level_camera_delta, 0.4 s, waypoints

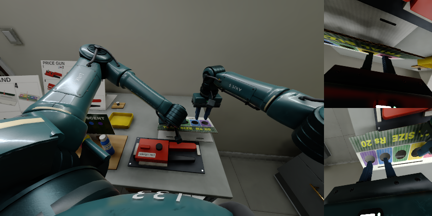R 191 362 384, 0 100 -4, -100 0 0, 32. L 41 396 392, -1 76 65, -100 1 -2, 26. Base. Head 32 39. Camera 1318, 0 62 78, 100 0 0

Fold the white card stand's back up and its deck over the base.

R500550510500501499500 L500500500499500501499 B499500500
